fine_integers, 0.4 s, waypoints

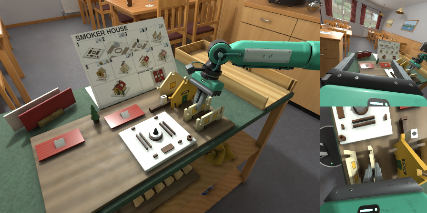R 523 -385 59, 7 30 -95, 97 -24 0, 7. L 513 218 318, 82 -57 -7, -57 -82 8, 110. Base. Camera 254 121 525, 51 -57 -64, -75 -66 -1
52327,-38541,5887,-23083,-18045,-3601,701,51318,21782,31774,19420,-5303,17629,11000,0,0,0

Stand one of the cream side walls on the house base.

52531,-37745,10318,-24705,-15668,-3852,0,51298,21786,31786,19409,-5304,17641,11000,2,4,-2
